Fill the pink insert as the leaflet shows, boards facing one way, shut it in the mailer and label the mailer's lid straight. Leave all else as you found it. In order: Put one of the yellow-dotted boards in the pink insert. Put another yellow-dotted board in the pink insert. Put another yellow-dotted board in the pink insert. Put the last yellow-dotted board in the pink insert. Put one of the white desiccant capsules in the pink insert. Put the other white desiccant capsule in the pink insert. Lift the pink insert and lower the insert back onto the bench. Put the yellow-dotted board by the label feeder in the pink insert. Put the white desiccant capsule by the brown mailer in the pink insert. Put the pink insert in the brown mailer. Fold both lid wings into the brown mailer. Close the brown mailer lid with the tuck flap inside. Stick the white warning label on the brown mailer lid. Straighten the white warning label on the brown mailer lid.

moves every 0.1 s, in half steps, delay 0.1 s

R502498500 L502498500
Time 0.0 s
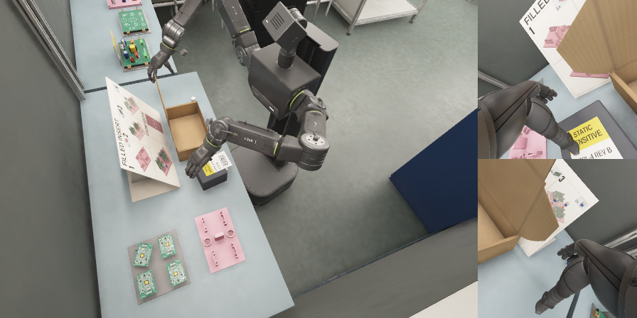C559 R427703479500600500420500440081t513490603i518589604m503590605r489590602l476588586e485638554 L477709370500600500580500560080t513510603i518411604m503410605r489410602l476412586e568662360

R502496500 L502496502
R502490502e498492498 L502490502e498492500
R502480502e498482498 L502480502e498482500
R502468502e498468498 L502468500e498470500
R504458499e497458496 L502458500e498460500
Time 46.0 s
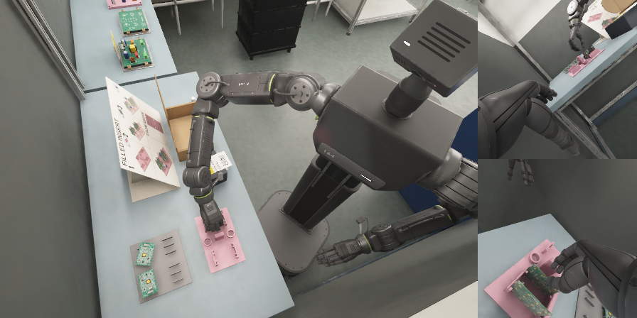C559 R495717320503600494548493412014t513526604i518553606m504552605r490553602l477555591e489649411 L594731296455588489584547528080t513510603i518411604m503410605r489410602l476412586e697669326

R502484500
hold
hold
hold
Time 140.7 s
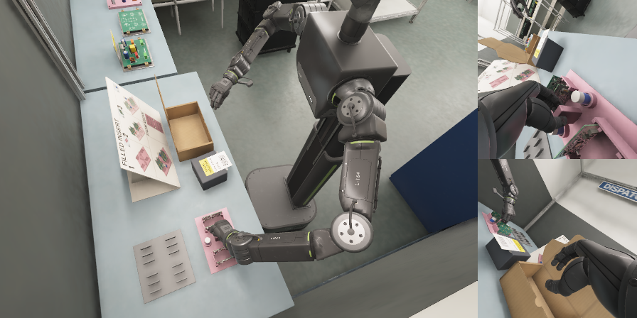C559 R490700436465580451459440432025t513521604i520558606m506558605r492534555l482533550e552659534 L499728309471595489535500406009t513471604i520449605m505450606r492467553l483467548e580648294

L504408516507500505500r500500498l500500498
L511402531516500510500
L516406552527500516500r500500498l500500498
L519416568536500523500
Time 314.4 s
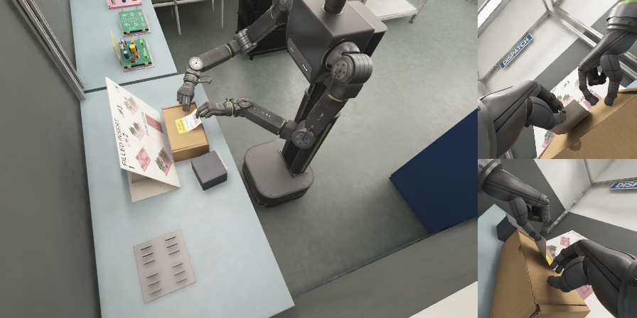C559 R456717445488579440485438423011t513527604i520552605m505551605r492534555l482533550e520693536 L470710431420553472550585517000t513466604i519457605m506458605r492465547l482465543e583706409

L493476497
L493476497
L493476497
Rt500494501 L491476495
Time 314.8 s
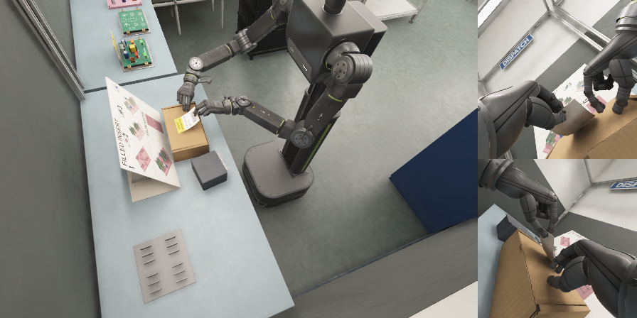C559 R456717445488579440485438423011t513527604i520552605m505551605r492534555l482533550e520693536 L468707430420553472550585517000t513466604i519457605m507458605r492465547l482465543e582706409

L491476495
L491476495m497509495r499499499
L491472495
R502498500 L491470495
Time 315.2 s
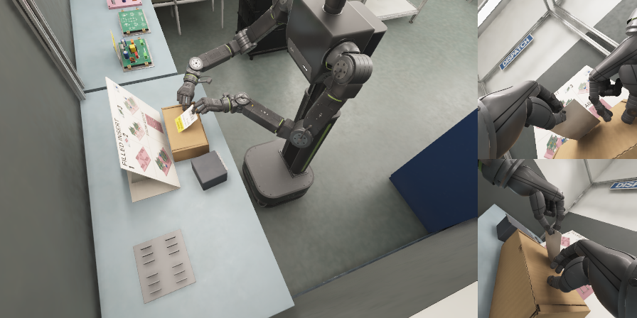C559 R456717445488579440485438423012t513527604i520552605m505551605r492534555l482533550e520693536 L467703430420553472550585517000t513466604i519457605m506458605r492465547l482465543e580705409

R501486504 L489468496m502507496
R496470511 L489466494e481492493
R482458513 L487464494
R465454511t500502500 L485464494t500485494
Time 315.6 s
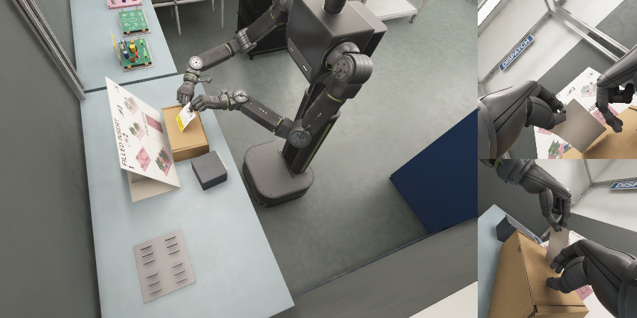C559 R456716445488579440485439422016t513523605i520552605m505551605r492534555l482533550e520693537 L465698429420553472550585517000t514466604i520457605m505459605r491464547l482465543e578705409

R444460507t500504499 L489472496
R430466503t500505499
R421468500
R423472498
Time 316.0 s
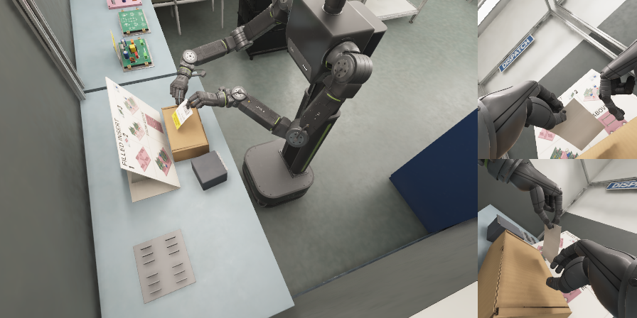C559 R448710447488579440485438423013t513525605i520552605m505551605r492534555l482533550e514689535 L462694428420553472550585517000t514466604i520457605m506459605r491464547l482465543e575703408

R445478498
hold
R492494499
R500496500
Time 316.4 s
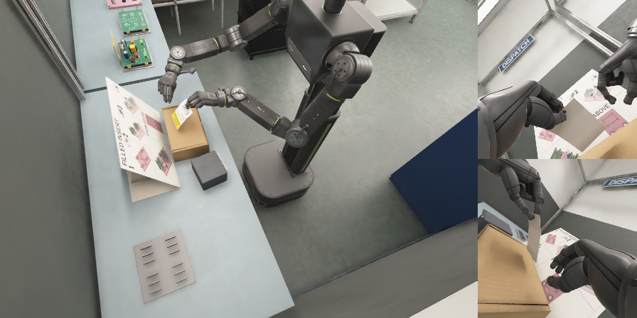C559 R437706447488579439485438423012t513527604i520552605m505551605r492534555l482533550e508684528 L462693428420553472550585517000t514466604i520457605m506459605r491464547l482465543e575703408

hold
hold
Rt500494500i500506500m500506500 L489512492493506497500
Rt500490500i500511500m500511500 L477522485487512496500
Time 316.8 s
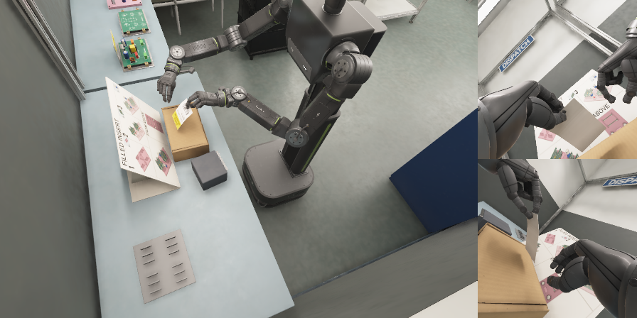C559 R437706447488579440485438423012t513527604i520552605m505551605r492534555l482533550e508684528 L462693428420553472550585517000t514466604i520457605m506459605r491464547l482465543e575703408

L475534482485516494500
Rt500494500i500506500 L483538484487514496500
L499538494491510497500t499485494
R503498495 L512534502
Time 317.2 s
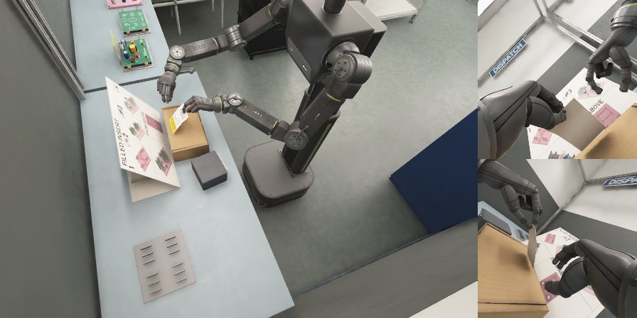C559 R437706447488579440485439423032t513517604i520562605m505562605r492534555l482533550e508684528 L458699426419553474553585507000t514466604i520457605m506459605r491464547l482465543e574702404

R508502470 L523534506
R511506442 L528532508
R516510419 L528532508
R518512410 L525534506
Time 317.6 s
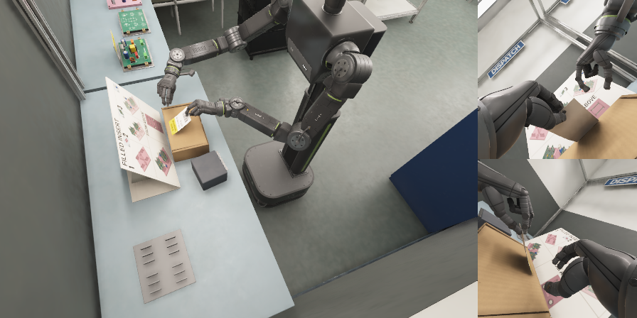C559 R438707442488579440485438423033t513517604i520562605m505562605r492534555l482533550e507684526 L461705427419553475553584505000t514466604i520457605m506459605r491464547l482465543e576703404

R521514412 L523534506
R522516418 L521536507
R523518426 L519538505
R522516434 L515536504
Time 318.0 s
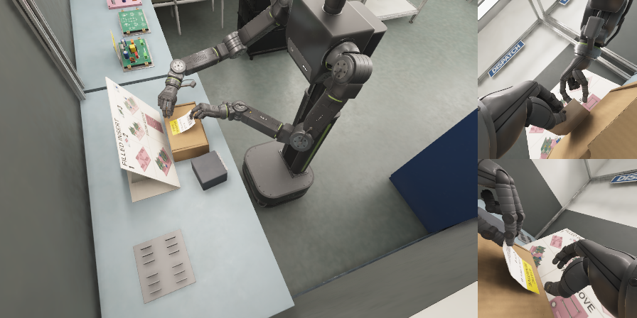C559 R441710427488579440485439423033t513517604i520562605m505562605r492534555l482533550e507684516 L465710428419553475553584505000t514466604i520457605m506459605r491464547l482465543e580704405

R522520446 L510526502
R518524459
R512528474 L504504501
R510526484
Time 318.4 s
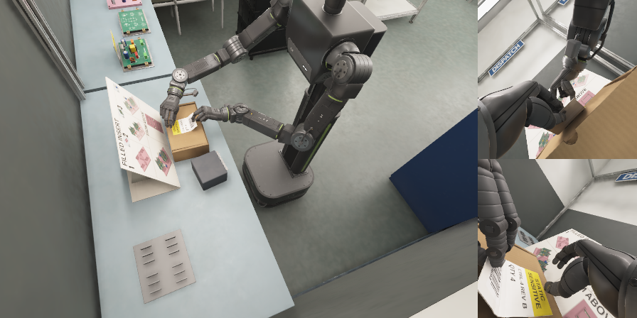C559 R443713419488579440485439423033t513517604i520562605m505562605r492534555l482533550e508685508 L466715428419553475553585505000t514466604i520457605m506459605r491464547l482465543e581705405

R505518493 Lt498485493i499507497
hold
hold
R502504500t500496501 Li498506498
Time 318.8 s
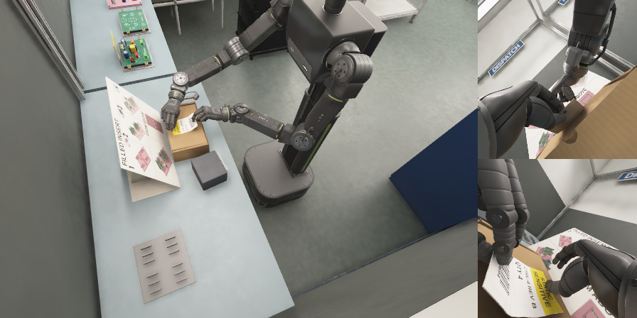C559 R444716418488579440485438423030t513520604i520562605m505562605r492534555l482533550e509685506 L466715429419553475553585505000t513466604i521457605m506459605r491464547l482465543e581705405

Rt500495501
Rt500494501
Rt500493501 Lt499492497i499503499m499504498
Rt500492501 Lt501500500i501500500m500501500
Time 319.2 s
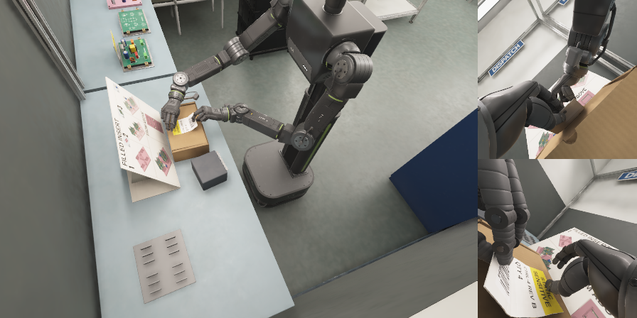C559 R444716418488579440485439422029t513520604i520562605m505562605r492534555l482533550e509685505 L466715429419553475553585505000t513466604i521457605m506459605r491464547l482465543e581705405

Rt500491501 Lt500501500i500499500m500499500
Lt500501500i500498500m500498500
Rt500490501 Lt500502500i500497500m500497500
Rt500490501 Lt500503500i500497500m500497500
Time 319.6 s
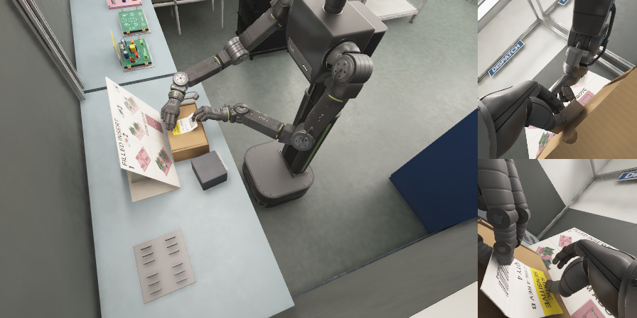C559 R444716417488579440485439423030t513520604i520562605m505562605r492534555l482533550e509685505 L466715429419553475553584505000t514468604i521456605m506458605r491464547l482465543e581705405

Rt500489501 Lt499510500i500491500m500488500r500501503l500501503
Rt500488501 Lt499512500i500491500
Lt498512500i499493500m499491500r500502506l501502505
Rt500487501 Lt498509500r500501503l500500503
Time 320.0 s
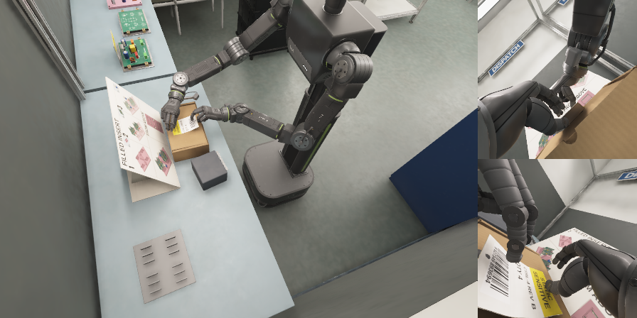C559 R444716417488579440485438423030t513520604i520562605m505562605r492534555l482533550e509684505 L466715429419553475553584505017t514477604i521447605m506447605r491465549l481466545e581705405

Lt497506500l500500503
Rt499486501 Lr500500502l500500501
L510498500t497502500l500500501
Rt499485501 L523496505t497500500l501500501e513502492
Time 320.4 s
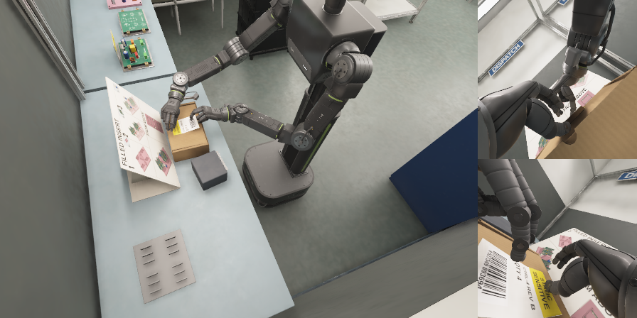C559 R444716417488579440485438423031t513519604i520562605m505562605r492534555l482533550e509684505 L466715429419553475553585505025t513483604i520446605m505445605r491466553l481467548e581705405

L536496511t500495500r500500502
L545492515t501492500
Rt500485500 L560488519
L576482523l500501501
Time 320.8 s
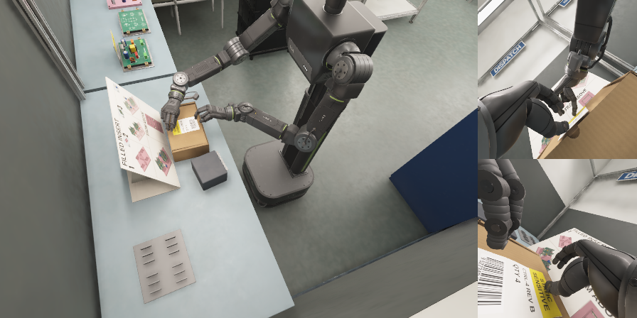C559 R444715417488579440485438423031t512518604i520562605m505562605r492534555l482533550e509684505 L472714430419553475553584505021t512479604i520446605m505445605r491466555l482466549e584705404

Rt500484500 L595478510
L611474487
L623476461
Rt500483501 L629476442e614472424
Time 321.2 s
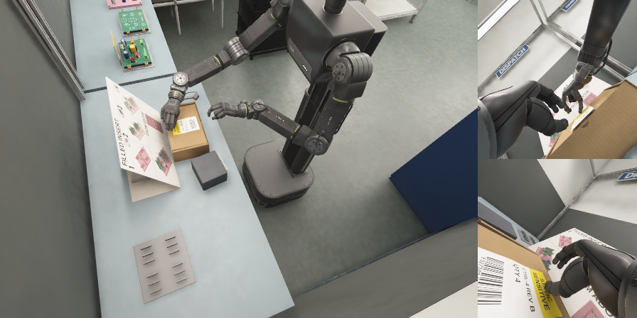C559 R444715417488579440485438423032t512518604i520562605m505562605r492534555l482533550e509684505 L487710431419553475554584505018t512476604i520446605m505445605r491466555l482467550e596706402

L609480445e594468431
L569488463e557476453
Rt501483500
Rt501483500
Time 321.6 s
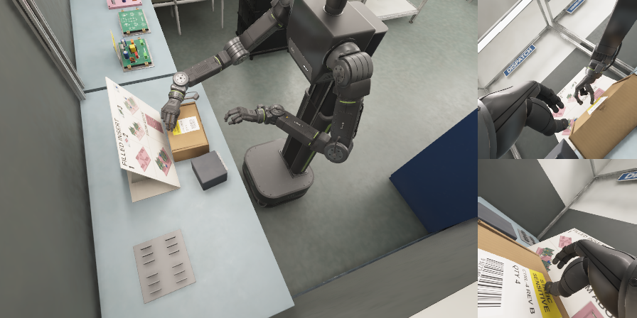C559 R444715417488579440485438423032t512517605i520562605m505562605r492534555l482533550e509684505 L504708423419553475553584505018t512476604i520446605m505445605r491466555l482467550e613702390

hold
hold
R505498505t501482500e498498510
R509490507e497502521
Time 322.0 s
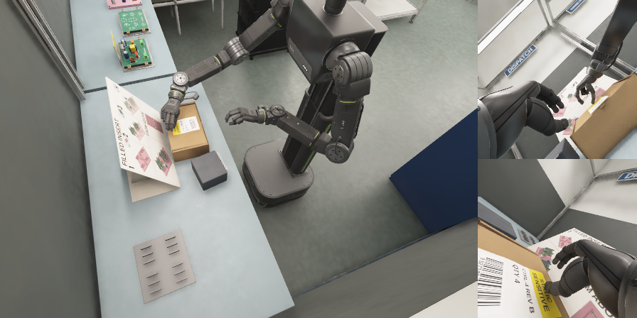C559 R444715417488579440485438423032t512517604i520562605m505562605r492534555l482533550e509685505 L504708423419553475553584505018t512476604i520446605m505445605r491466555l482467550e613702390

R524486512 L500498502
R546488519
R560496523t500491499
R564504522t501495500
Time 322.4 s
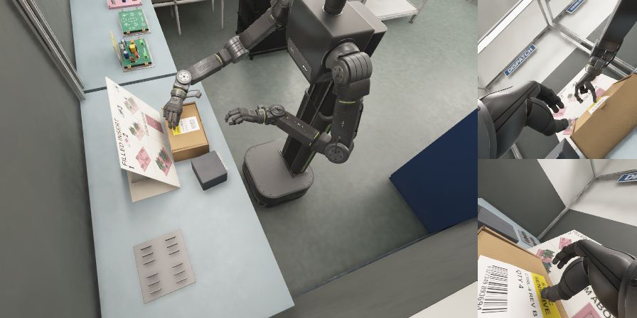C559 R448713419488579440485439422045t513505605i520562605m505562605r492534555l482533550e509686511 L503708423419553475553584505018t512476604i520446605m505445605r491466555l482467550e613702390

R547516517t501500500
R528524510t501502500
R513522504500500498500t502503500
Rt503501500
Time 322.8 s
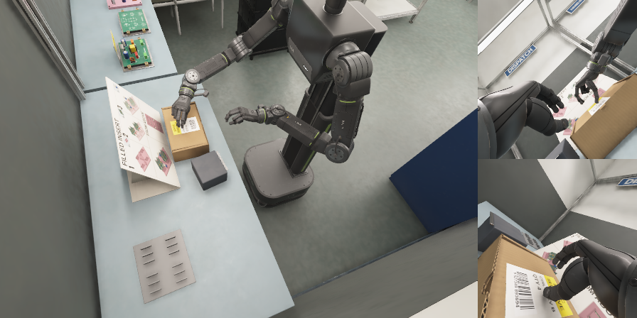C559 R454715422487579440485439422039t510511604i520562605m505562605r492534555l482533550e513690518 L504707423419553475553585505018t512476604i520446605m505445605r491466555l482467550e613702390

R506504497t504500501
R510492496t504497501
R523486505
R540484512t503497501
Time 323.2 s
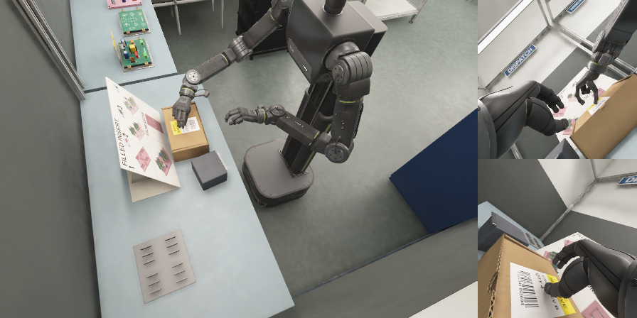C559 R456715421488579440484439422036t514514605i520562605m505562605r492534555l482533550e514691519 L503708423419553475553584505018t512476604i520446605m505445605r491466555l482467550e613702390

R551490518t500501500
R551502518t499503500
R536514513t498504499
R519522507
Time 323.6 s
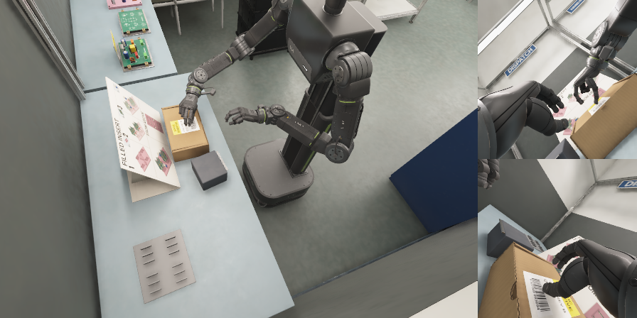C559 R462714424488579440484439422035t514514605i520562605m505562605r492534555l482533550e516693524 L504707423419553475553585505018t512476604i520446605m505445605r491466555l482467550e613702390

R509518503
R500510500
R483504493t500498501
R463502485t500496501
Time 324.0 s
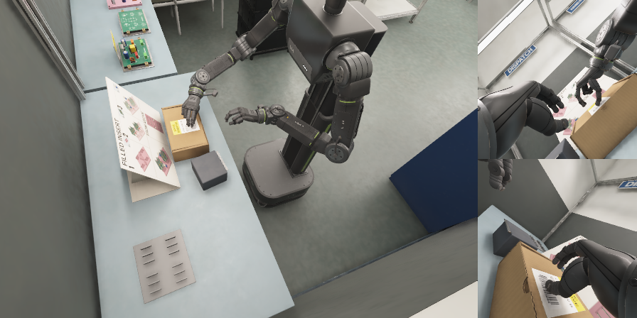C559 R464716424488579440485439422030t513520604i520562605m505562605r492534555l482533550e518694525 L504707423419553475553584505018t512476604i520446605m505445605r491466555l482467550e613702390

R446500480t499495501
R440500479t498494501
R438500479t497493501
R438500479t497492501
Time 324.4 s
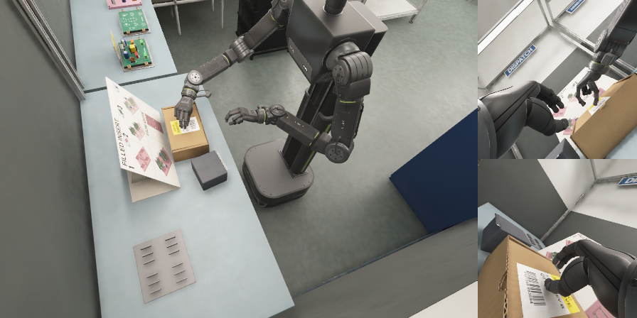C559 R456716421488579440485439423029t515521604i520562605m505562605r492534555l482533550e515692519 L504707423419553475553584505018t512476604i520446605m505445605r491466555l482467550e613702390

R436500480t496491501
R442500479t496490501
R457502484t495490501
R476500492t495489501
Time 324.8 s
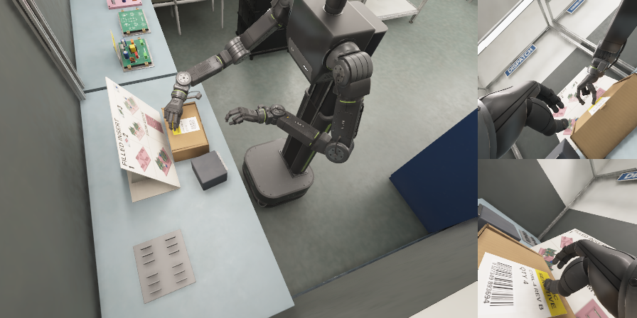C559 R446716418489579440485439423030t515520604i520562605m505562605r492534555l482533550e510686509 L504707423419553475553585505018t512476604i520446605m505445605r491466555l482467550e613702390

R491484497t494489501
R499466504t494489501
R498448525t494490500e489496544
R498438549t499499500
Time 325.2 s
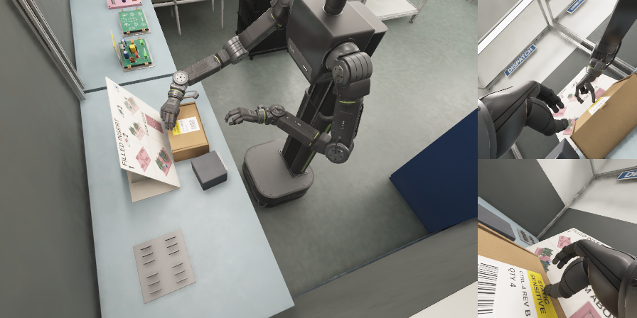C559 R444713417488579440484439422039t510511605i520562605m505562605r492534555l482533550e508684507 L503708423419553475553584505018t512476604i520446605m505445605r491466555l482467550e613702390

R498438579t503505499
R497444600t504507500
R495450612
R492452617t501503500
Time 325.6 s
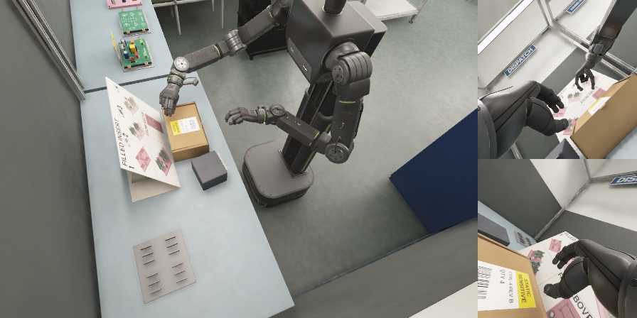C559 R443704430488579440484439422035t512514605i520562605m505562605r492534555l482533550e507684519 L504707423419553475553584505018t512476604i520446605m505445605r491466555l482467550e613702390

R492452617
R492452617
R494452616e507478584
R493454610
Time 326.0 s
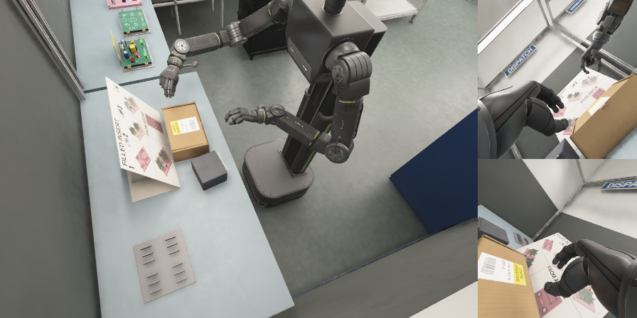C559 R441696449488579440484439422033t512516605i520562605m505562605r492534555l482533550e508683534 L503707423419553475553584505018t512476604i520446605m505445605r491466555l482467550e613702390

R497466582
hold
hold
hold
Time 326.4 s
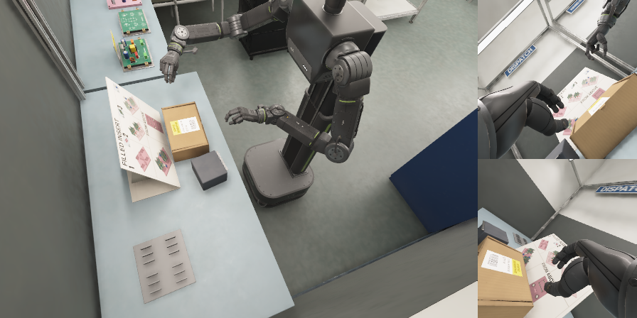C559 R440691461488579440485439423033t512516605i520562605m505562605r492534555l482533550e509680544 L503707423419553475553584505018t512476604i520446605m505445605r491466555l482467550e613702390

hold
hold
hold
hold
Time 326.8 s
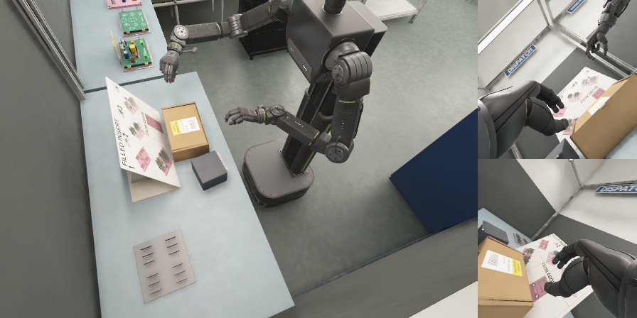C559 R440691461488579440485439423033t512516605i520562605m505562605r492534555l482533550e509680544 L503707423419553475553584505018t512476604i520446605m505445605r491466555l482467550e613702390

hold
hold
hold
hold
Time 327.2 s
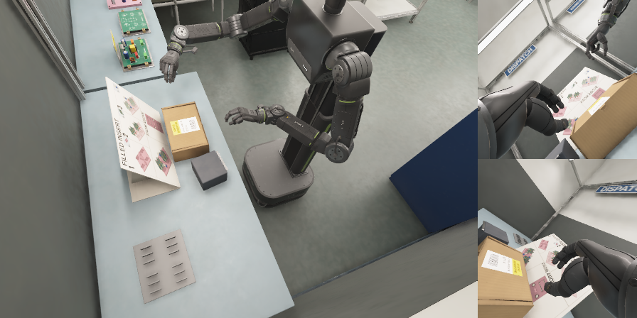C559 R440691461488579440485439423033t512516605i520562605m505562605r492534555l482533550e509680544 L503707423419553475553584505018t512476604i520446605m505445605r491466555l482467550e613702390

hold
hold
hold
hold
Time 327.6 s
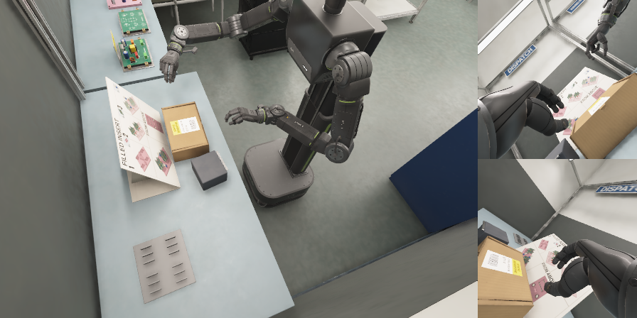C559 R440691461488579440485439423033t512516605i520562605m505562605r492534555l482533550e509680544 L503707423419553475553584505018t512476604i520446605m505445605r491466555l482467550e613702390

done
